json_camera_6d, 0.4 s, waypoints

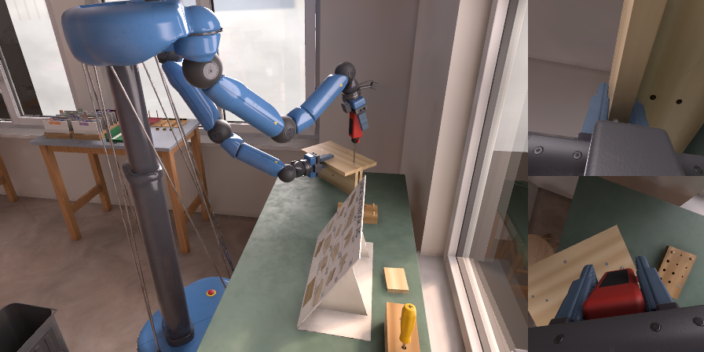R 378 -201 1515, 38 77 51, 28 43 -86, 46. L 285 -73 1677, 86 -28 43, 6 89 45, 19. Base. Camera 1648, -6 -89 -46
{"right": {"position": [0.378, -0.201, 1.515], "rotation": [0.881, -0.469, 0.055, 0.281, 0.426, -0.860], "gripper": 0.046}, "left": {"position": [0.285, -0.073, 1.677], "rotation": [0.511, 0.365, -0.778, 0.058, 0.889, 0.455], "gripper": 0.019}, "base": [0.000, 0.000, 0.000]}

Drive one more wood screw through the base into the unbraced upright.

{"right": {"position": [0.376, -0.202, 1.515], "rotation": [0.883, -0.467, 0.046, 0.271, 0.428, -0.862], "gripper": 0.036}, "left": {"position": [0.284, -0.075, 1.676], "rotation": [0.514, 0.372, -0.773, 0.061, 0.883, 0.465], "gripper": 0.000}, "base": [0.000, 0.000, 0.000]}
